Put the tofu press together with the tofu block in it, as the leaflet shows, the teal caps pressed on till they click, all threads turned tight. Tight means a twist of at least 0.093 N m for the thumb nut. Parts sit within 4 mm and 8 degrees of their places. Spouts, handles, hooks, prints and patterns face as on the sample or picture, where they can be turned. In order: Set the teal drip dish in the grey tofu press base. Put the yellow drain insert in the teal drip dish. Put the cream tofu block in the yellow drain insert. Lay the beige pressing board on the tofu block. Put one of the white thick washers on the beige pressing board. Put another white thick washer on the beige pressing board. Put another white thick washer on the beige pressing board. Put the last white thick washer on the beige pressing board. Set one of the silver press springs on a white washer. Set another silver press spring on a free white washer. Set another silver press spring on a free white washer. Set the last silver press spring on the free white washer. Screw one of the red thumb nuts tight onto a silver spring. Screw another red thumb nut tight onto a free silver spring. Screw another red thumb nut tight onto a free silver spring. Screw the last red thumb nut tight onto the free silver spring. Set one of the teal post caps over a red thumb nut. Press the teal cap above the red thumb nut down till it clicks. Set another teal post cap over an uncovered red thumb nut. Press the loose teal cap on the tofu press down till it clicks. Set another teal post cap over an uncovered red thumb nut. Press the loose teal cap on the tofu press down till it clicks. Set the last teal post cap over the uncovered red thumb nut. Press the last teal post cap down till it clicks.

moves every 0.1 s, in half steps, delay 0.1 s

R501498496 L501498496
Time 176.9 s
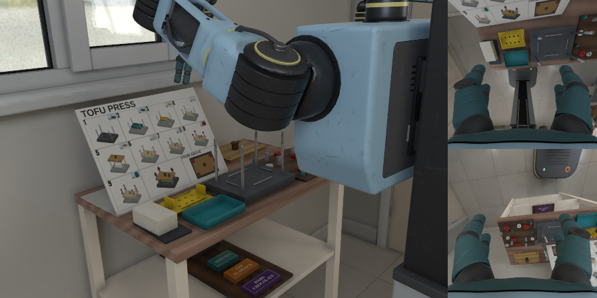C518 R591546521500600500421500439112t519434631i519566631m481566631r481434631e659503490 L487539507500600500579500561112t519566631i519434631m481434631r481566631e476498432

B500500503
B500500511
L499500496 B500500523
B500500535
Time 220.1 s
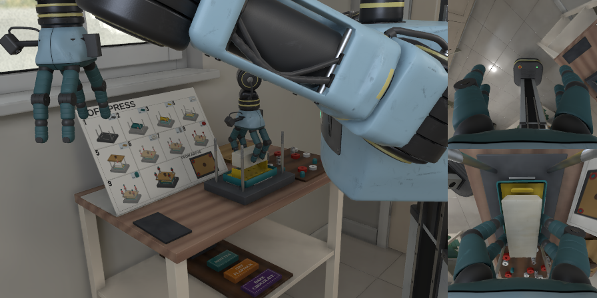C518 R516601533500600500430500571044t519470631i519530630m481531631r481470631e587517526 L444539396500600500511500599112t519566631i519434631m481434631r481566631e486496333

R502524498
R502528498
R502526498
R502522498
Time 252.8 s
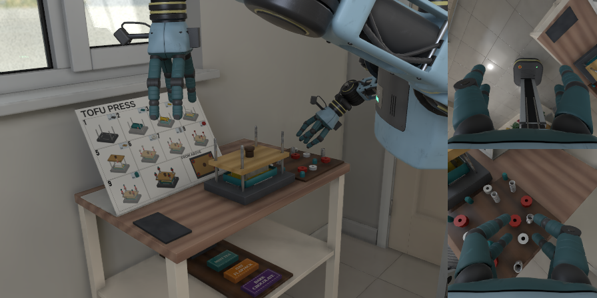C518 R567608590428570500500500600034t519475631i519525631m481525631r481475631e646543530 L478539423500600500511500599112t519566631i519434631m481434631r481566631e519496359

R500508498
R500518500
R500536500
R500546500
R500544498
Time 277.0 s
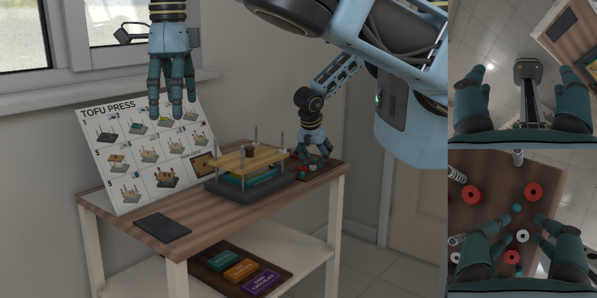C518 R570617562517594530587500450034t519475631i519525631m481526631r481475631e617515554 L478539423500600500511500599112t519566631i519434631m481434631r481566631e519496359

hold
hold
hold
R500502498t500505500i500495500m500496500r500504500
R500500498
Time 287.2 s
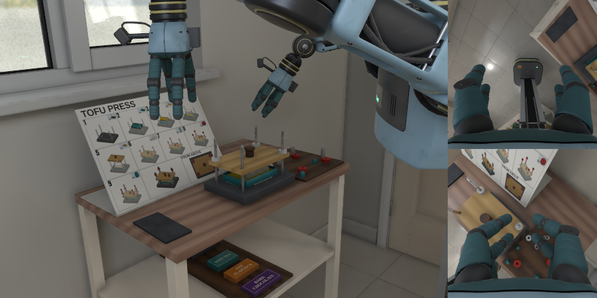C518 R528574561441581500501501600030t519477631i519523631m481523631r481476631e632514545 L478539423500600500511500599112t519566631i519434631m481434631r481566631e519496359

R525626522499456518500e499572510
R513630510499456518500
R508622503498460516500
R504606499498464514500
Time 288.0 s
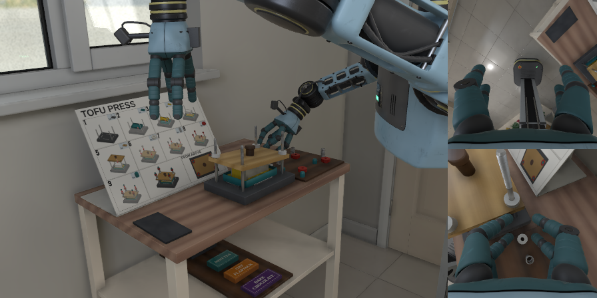C518 R532607565433569473463500593029t519478631i519523631m481523631r481476631e631535548 L478539423500600500511500599112t519566631i519434631m481434631r481566631e519496359

R500504498500498500500
R502500498
hold
hold
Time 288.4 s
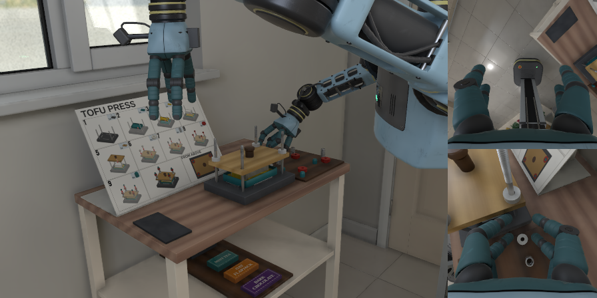C518 R532608565434569472461500592030t519477631i519523631m481523631r481476631e629536548 L478539423500600500511500599112t519566631i519434631m481434631r481566631e519496359

hold
R502506498
R502518498
R503534496
R502544498
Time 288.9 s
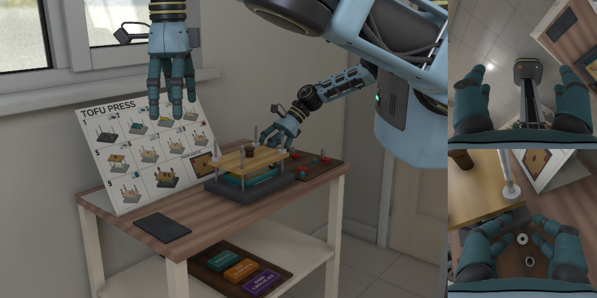C518 R532609565434569472461500592030t519477631i519523631m481523631r481476631e629536548 L478539423500600500511500599112t519566631i519434631m481434631r481566631e519496359

R502542498
R502532498e492520501
R502520498e496516499
Re498508500
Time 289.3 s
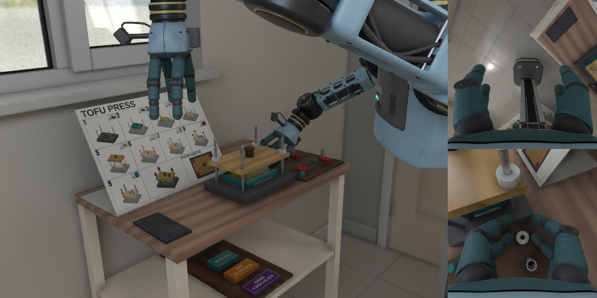C518 R532616565434569472461500592030t519477631i519523631m481523631r481476631e627539549 L478539423500600500511500599112t519566631i519434631m481434631r481566631e519496359

hold
hold
hold
R502500498t500505500i500494500m500496500r500505500
R502498498
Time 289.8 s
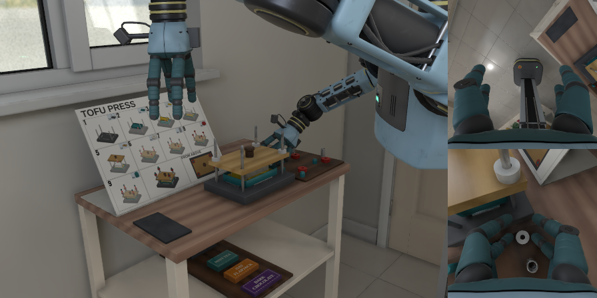C518 R532617565434569472461500592030t519477631i519523631m481523631r481476631e627540549 L478539423500600500511500599112t519566631i519434631m481434631r481566631e519496359

Rt500505500i500494500m500496500
Rt500505500i500494500m500495500r500505500
Rt500505500i500494500r500505500
Rt500505500i500494500m500495500r500505500
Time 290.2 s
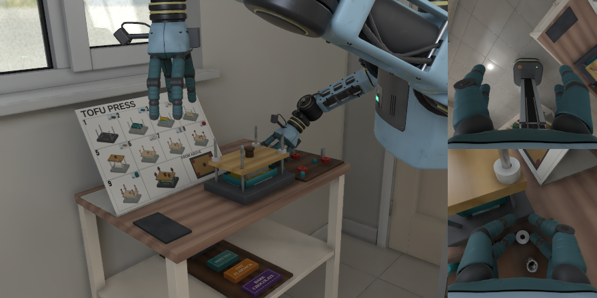C518 R532617565434569472461500592017t519483631i519517631m481520631r481481631e627540549 L478539423500600500511500599112t519566631i519434631m481434631r481566631e519496359

Rt500505500i500494500m500500499r500501500
Rt500505500i500494500m500500499
Rt500505500i500494500
Rt500505500i500494500m500500501
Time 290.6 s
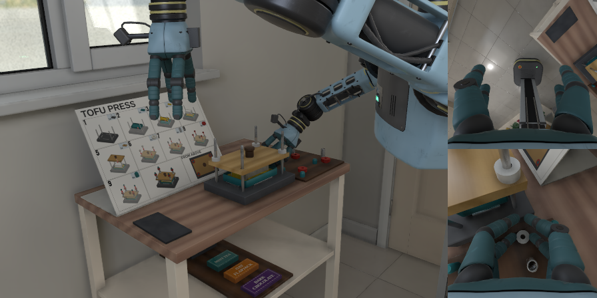C518 R532617565434569472461500592004t519489631i519510631m481520631r481482631e627540549 L478539423500600500511500599112t519566631i519434631m481434631r481566631e519496359

Rt500502499i500498499m500499500r500502499
Rt500503498i500495497m500494499r500507498
Rt500503498i500494497m500493498r500508498
Rt500504498i500494497m500493498r500508498
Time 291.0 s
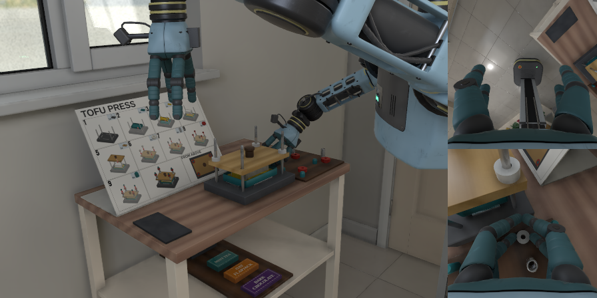C518 R532617565434569472461500592000t519492631i519506631m481520631r481483631e627540549 L478539423500600500511500599112t519566631i519434631m481434631r481566631e519496359

Rt500502499i500496498m500495498r500505498
R500496498
R500488498
R500474498r500505499
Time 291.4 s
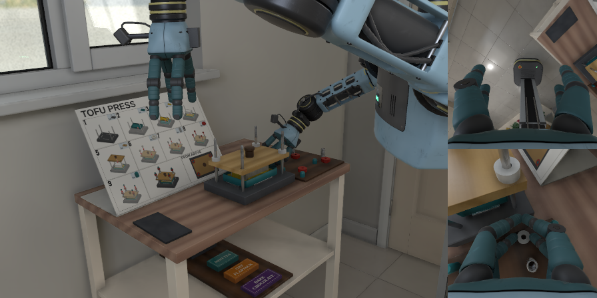C518 R532617565434569472461500592000t519493630i519505631m481520631r481484631e627540549 L478539423500600500511500599112t519566631i519434631m481434631r481566631e519496359

R502450498502496500500
R503426496500492500500
R502398498500484500500e515478494
R500378498500478500500e511482496
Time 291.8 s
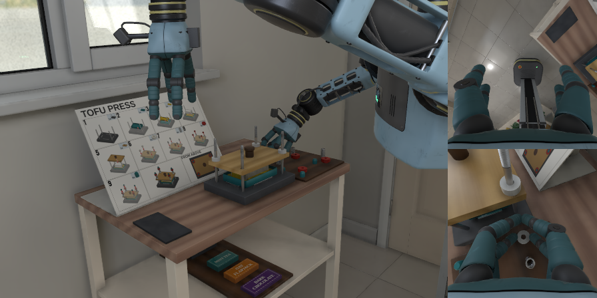C518 R532611565434570471460500592000t519493630i519505630m481520631r481484631e629537548 L478539423500600500511500599112t519566631i519434631m481434631r481566631e519496359

R498366498500472500500t500503499
R497362492500470500500
R493362481500470500500
R487370462500470500500t500502499
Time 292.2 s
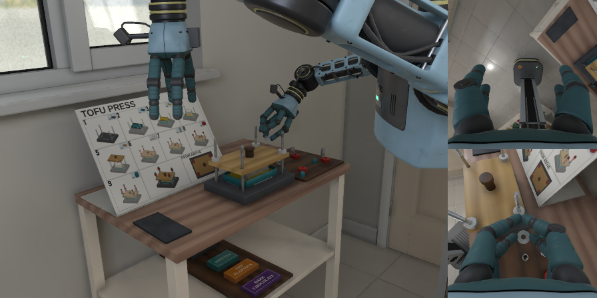C518 R532591564439570463448500586000t519493630i519506630m481520631r481484631e630533548 L478539423500600500511500599112t519566631i519434631m481434631r481566631e519496359

R475396434500470500500
R465428406498470502500
R456460384498470502500e471496518
R452480374498470502500e465498521
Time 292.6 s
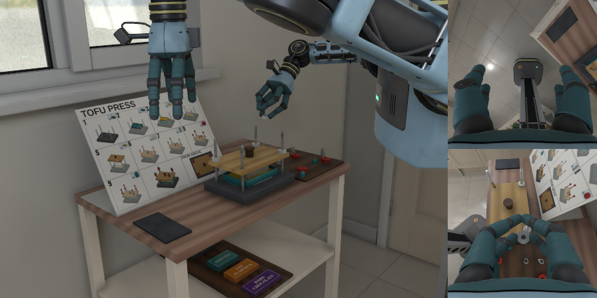C518 R529573556446570454435500576000t519493630i519506630m481520631r481484631e628530549 L478539423500600500511500599112t519566631i519434631m481434631r481566631e519496359

R450492369500470500500e452500525
R451496367500470500500
R451500367500472500500
R452502370498472502500
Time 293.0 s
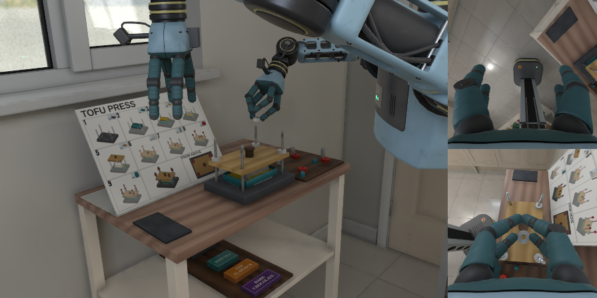C518 R521571536454570446423500564000t519493630i519506630m481520631r481484631e622530553 L478539423500600500511500599112t519566631i519434631m481434631r481566631e519496359

R459508383498474502500i500497499
R466514402498478502500
R476520432500484502500
R486522460500490502500
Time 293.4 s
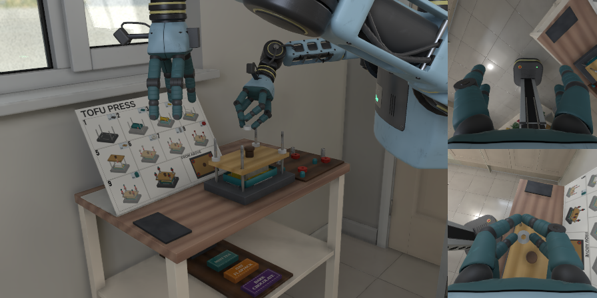C518 R513572516463570439415500552000t519493630i519506631m481520631r481484631e610528557 L478539423500600500511500599112t519566631i519434631m481434631r481566631e519496359

R495518479
R499512492500498500500
hold
hold
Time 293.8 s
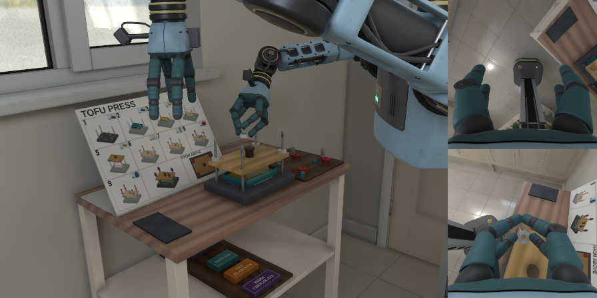C518 R511575512465570437413500549000t519493630i519506631m481520631r481484631e606528559 L478539423500600500511500599112t519566631i519434631m481434631r481566631e519496359

hold
R503500496
hold
hold
hold
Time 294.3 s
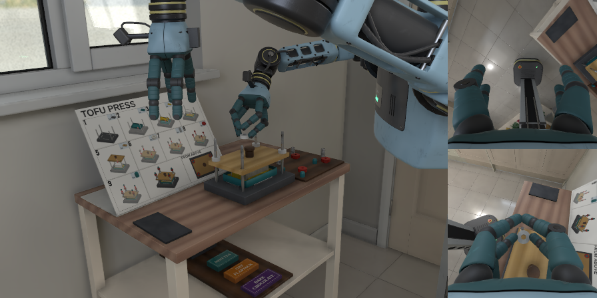C518 R511576511465570437413500548000t519493630i519506631m481520631r481484631e606528559 L478539423500600500511500599112t519566631i519434631m481434631r481566631e519496359

hold
R497500490
R495500481
R490504472
R490506468
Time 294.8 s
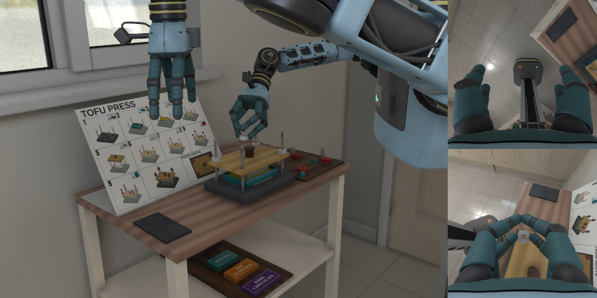C518 R511576510465570437413500549000t519493630i519506631m481520631r481484631e605528559 L478539423500600500511500599112t519566631i519434631m481434631r481566631e519496359

R494510475
R496510485
R501512494i500496498
R500512498
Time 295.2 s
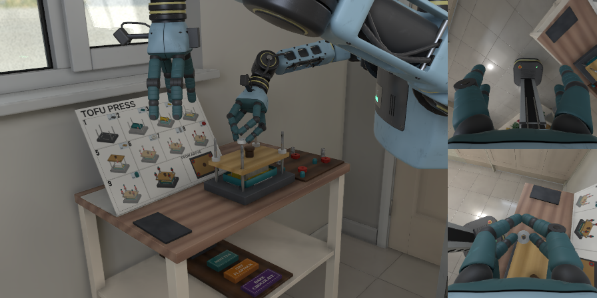C518 R509578506465570437412500548000t519493630i519506631m481520631r481484631e602528559 L478539423500600500511500599112t519566631i519434631m481434631r481566631e519496359

R502512498
R502516498
R502528498
R502542498
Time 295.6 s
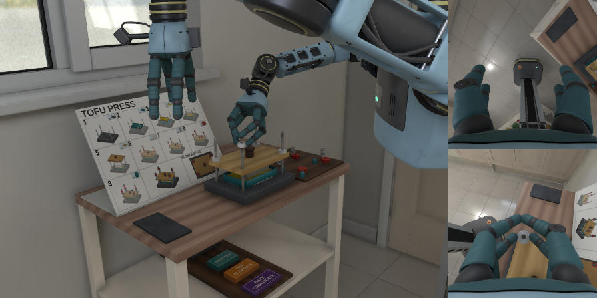C518 R509580506465570437413500548000t519493630i519506630m481520631r481484631e602528559 L478539423500600500511500599112t519566631i519434631m481434631r481566631e519496359

R502554498
R503558496
R502556498i500497499
R502548498
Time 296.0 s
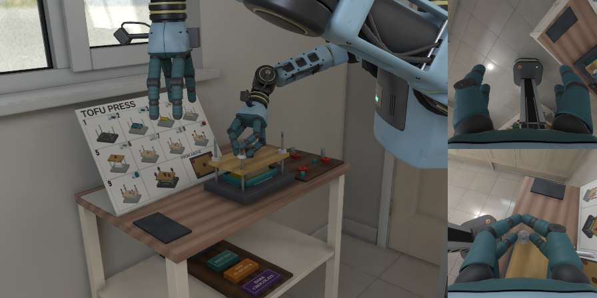C518 R509589506465570437412500548000t519493630i519506630m481520631r481484631e600528559 L478539423500600500511500599112t519566631i519434631m481434631r481566631e519496359

R502536498
R502524498t500501499
hold
R502506498
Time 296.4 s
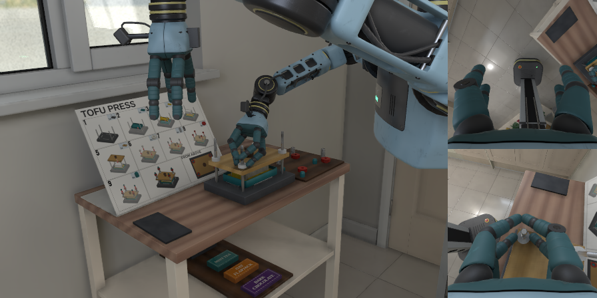C518 R509595506465570437413500548000t519492630i519506631m481520631r481484631e598529560 L478539423500600500511500599112t519566631i519434631m481434631r481566631e519496359

Rt500498500i500502499m500497499r500502499
Rt500490501i500511501m500501500r500497500
Rt500486501i500517501m500502500r500494500
Rt500488501m500503500r500494500
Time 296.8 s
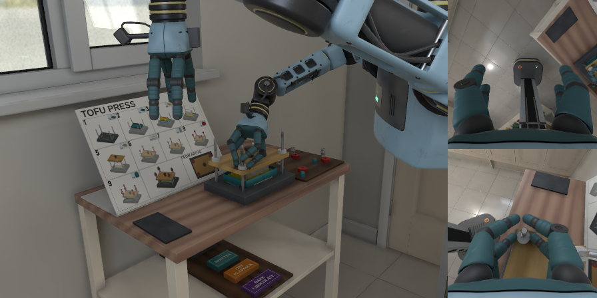C518 R509595507465570437413500548008t519486631i519511631m481520631r481482631e597529560 L478539423500600500511500599112t519566631i519434631m481434631r481566631e519496359

Ri500509500
Rt500498500m500501500r500498500
hold
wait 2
R501488496
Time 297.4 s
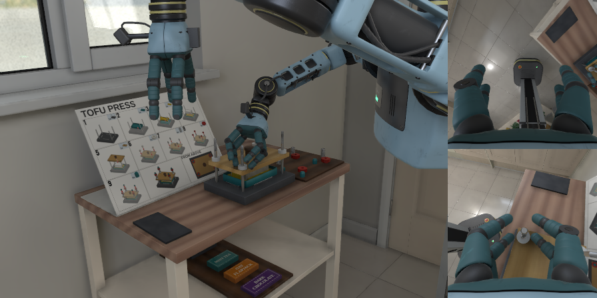C518 R509595507465570437413500548029t519478631i519523631m481523631r481478631e597529560 L478539423500600500511500599112t519566631i519434631m481434631r481566631e519496359

R503474496
R502448498
R504424501
R509402505502504498500e535498493
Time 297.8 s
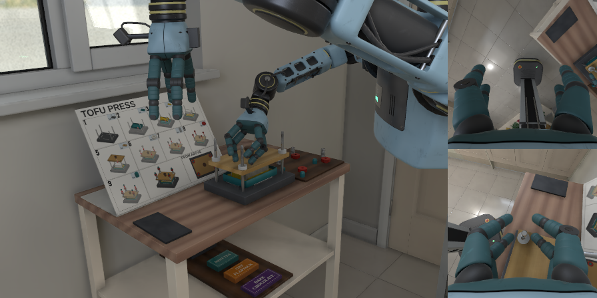C518 R509591506465570437413500549029t519478631i519523631m481523631r481478631e599528560 L478539423500600500511500599112t519566631i519434631m481434631r481566631e519496359

R520392515504508499500t500501500i500498500m500499500r500502500e548500493
R545408541509514495500i500499500r500501500e575506485
R569432567511518494500
R586458587511522492500
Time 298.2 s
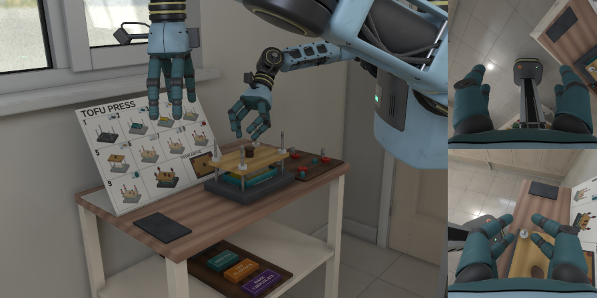C518 R513575511463572442415499553027t519478631i519522631m481522631r481479631e607528558 L478539423500600500511500599112t519566631i519434631m481434631r481566631e519496359

R591474598512524490500
R583484607512524488500
R574492614514524488500e570506462
R559498622514524488500
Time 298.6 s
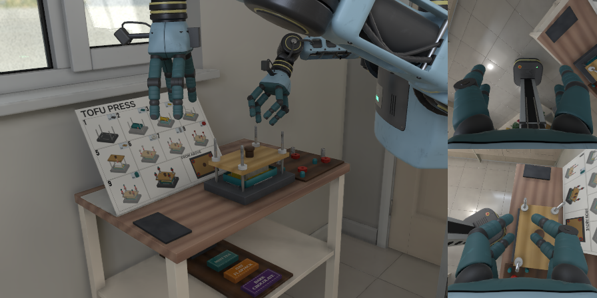C518 R527571527460578451423500564027t519479631i519522631m481522631r481479631e624529552 L478539423500600500511500599112t519566631i519434631m481434631r481566631e519496359

R548508626514524488500
R538530625512526486500
R531554618512526486500
R525580603512526486500e498496502
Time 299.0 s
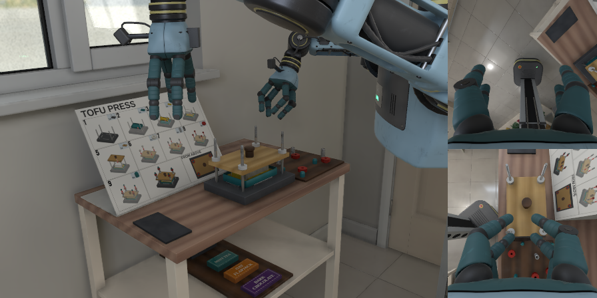C518 R534573547459583462432500574027t519479631i519522631m481522631r481479631e631529548 L478539423500600500511500599112t519566631i519434631m481434631r481566631e519496359

R521598590512526486500
R517612577512526486500
R516618567512524486500
R516612557512522486500
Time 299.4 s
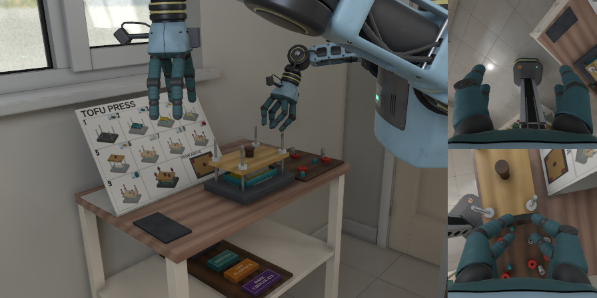C518 R537588562461588473444501583027t519479631i519522631m481522631r481479631e629528549 L478539423500600500511500599112t519566631i519434631m481434631r481566631e519496359

R515600549510520487500e471502516
R511576536507516491500
R508552525507512495500
R504528513505506497500
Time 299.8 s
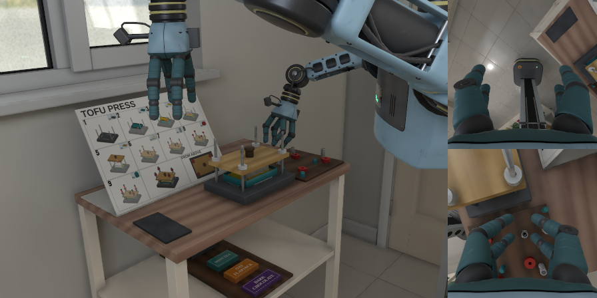C518 R539604570465591480452501588027t519479631i519522631m481522631r481479631e625528551 L478539423500600500511500599112t519566631i519434631m481434631r481566631e519496359

hold
hold
R502500498
hold
hold
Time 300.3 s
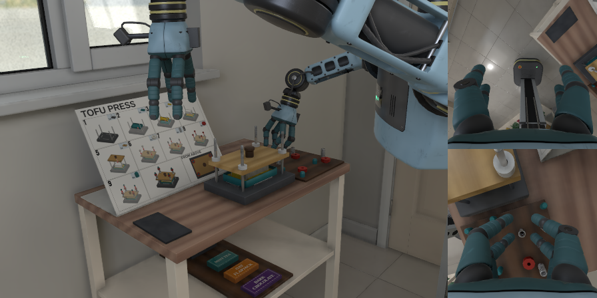C518 R539607571465592482454500589027t519479631i519522631m481522631r481479631e624528552 L478539423500600500511500599112t519566631i519434631m481434631r481566631e519496359

hold
R503506496
R505518497
R505532497
R504542499
R502540498
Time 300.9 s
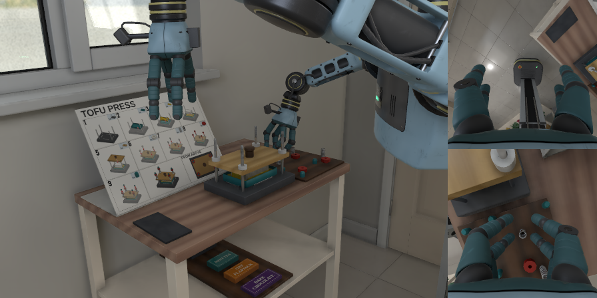C518 R539610571465592482454500589027t519479631i519522631m481522631r481479631e623528552 L478539423500600500511500599112t519566631i519434631m481434631r481566631e519496359

R502532498
hold
R502508498
hold
